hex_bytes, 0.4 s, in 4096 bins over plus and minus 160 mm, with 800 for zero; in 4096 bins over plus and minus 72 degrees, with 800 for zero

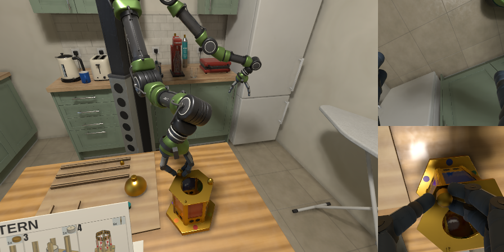R -31 462 429, 10 100 2, 98 -10 19, 15, tips 0 -16 144, 12 16 146, -12 16 146. L 395 531 1305, 0 100 0, -95 0 31, 126, tips 0 75 145, 12 -74 147, -12 -74 147. Base. Camera 1484, 1 54 84, 100 -1 0

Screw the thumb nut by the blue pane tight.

7FC80E80588481F563D828007E380A80081380A80080F807800800800800800800000800800800800800800800800800800800800
